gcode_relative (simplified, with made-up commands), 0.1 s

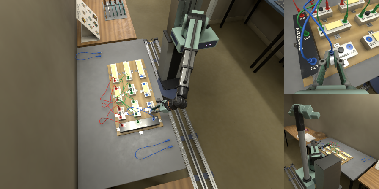R 602 -475 62, -25 -67 -69, -94 35 0, 12. Base. Camera 1062 -665 1096, -50 12 -86, 22 98 0

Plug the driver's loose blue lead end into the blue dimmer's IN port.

G91 G1 X0.3 Y0.8 Z-1.2 A0.0 B0.0 C0.0 S0.0
